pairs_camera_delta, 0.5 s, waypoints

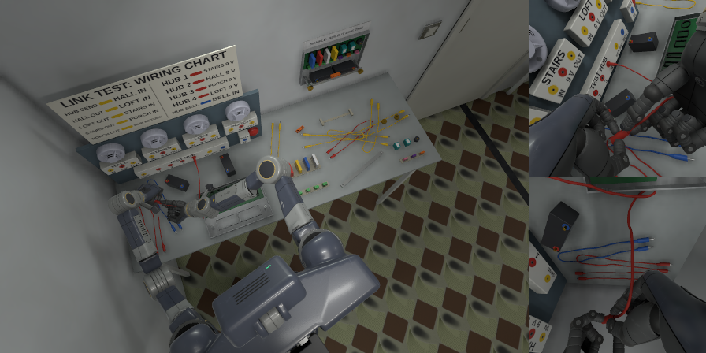R -407 112 1342, -95 -27 13, -6 57 82, 0, tips 15 35 124, 16 55 126, 6 44 74, -10 40 66, -21 39 60. L -438 106 1354, -2 51 86, -32 81 -49, 1, tips 18 -35 107, 19 -56 107, 7 -45 62, -10 -43 56, -22 -42 51. Base. Camera 1474, -3 -36 -93

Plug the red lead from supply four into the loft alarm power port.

R: position x=+0 y=+0 z=+0 grip=+1 thumb thumb_x=+1 thumb_y=+10 thumb_z=-3 index index_x=+2 index_y=-13 index_z=-4 middle middle_x=+0 middle_y=+0 middle_z=-3 ring ring_x=+0 ring_y=+0 ring_z=-3 little little_x=+1 little_y=+0 little_z=-3 | L: position x=+0 y=+0 z=+0 grip=-1 thumb thumb_x=+0 thumb_y=-5 thumb_z=-2 index index_x=+1 index_y=+5 index_z=-3 middle middle_x=+0 middle_y=+1 middle_z=+0 ring ring_x=+0 ring_y=+0 ring_z=+0 little little_x=+0 little_y=+0 little_z=+0
